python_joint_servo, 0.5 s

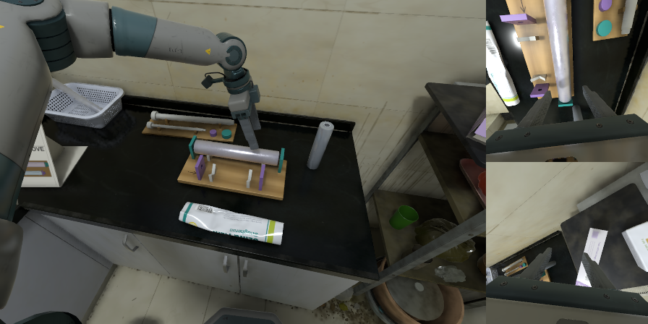R joints 135 64 -114 76 113 -86 51, 648 -527 1194, 38 23 -89, -55 -72 -42, 78. L joints 105 22 -114 90 -67 58 -33, 647 19 907, -1 -28 -96, 100 -3 0, 80. Torso joints 642. Base. Head 6 49. Camera 133 6 1365, 66 7 -75, 10 -100 0
right.servo_j([2.355, 1.117, -1.988, 1.329, 1.974, -1.497, 0.894])
right.gripper.move(0.078)
left.servo_j([1.831, 0.376, -1.981, 1.567, -1.163, 1.015, -0.567])
left.gripper.move(0.080)
torso.move(0.642)
base.move(0.000, 0.000, 0.000)
head.move(0.099, 0.847)

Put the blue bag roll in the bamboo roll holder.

left.servo_j([1.671, 0.415, -1.839, 1.562, -1.091, 0.735, -0.615])
